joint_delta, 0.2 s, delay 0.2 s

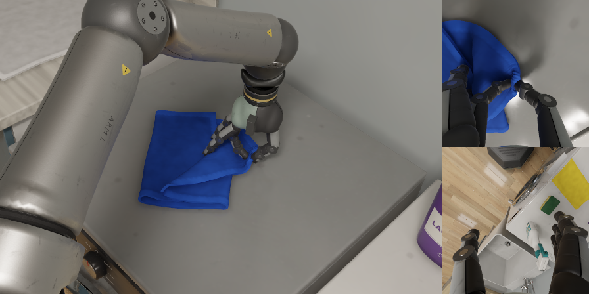R joints 145 -13 -134 60 -77 73 58, 551 21 1183, 0 0 -100, 0 100 0, 126, tips 0 -75 145, 23 74 147, 0 74 147, -23 74 147. L joints -24 117 -25 69 -48 39 -113, 344 770 869, 0 1 -100, 95 -30 -1, 1, tips 0 6 145, 23 -84 143, 0 -13 147, -23 -84 143. Torso joints 655. Camera 258 -8 1656, 2 71 -70, 100 2 5

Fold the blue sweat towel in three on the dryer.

R501502502502499498500500 L563529439523486514464499t500479488i500505502m500533482r500503502
